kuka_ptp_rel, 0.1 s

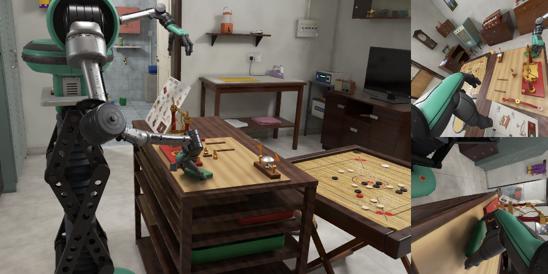R joints -1 32 -27 91 79 -53 -125, 377 -121 29, 53 23 -82, -39 92 0, 69, tips 15 -11 123, 15 102 125, 6 44 67, -10 41 60, -22 40 54. L joints 62 79 -48 88 112 -74 -43, 473 396 428, 4 -6 -100, -65 76 -8, 85, tips 15 3 124, 24 -96 126, 6 -97 125, -10 -40 66, -21 -39 59. Torso joints 460. Base. Camera -61 -1365 563, 35 89 -29, 94 -35 3

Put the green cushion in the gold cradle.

R: PTP_REL {A1 -0.21, A2 0.64, A3 0.24, A4 1.43, A5 -0.20, A6 -0.29, A7 1.18}
R: GRIP(53.2)
R: SET_index({index_x -0.4, index_y -0.9, index_z 0.0})
R: SET_middle({middle_x 0.0, middle_y -0.2, middle_z -1.5})
R: SET_little({little_x 0.3, little_y 0.5, little_z -1.1})
L: GRIP(85.0)
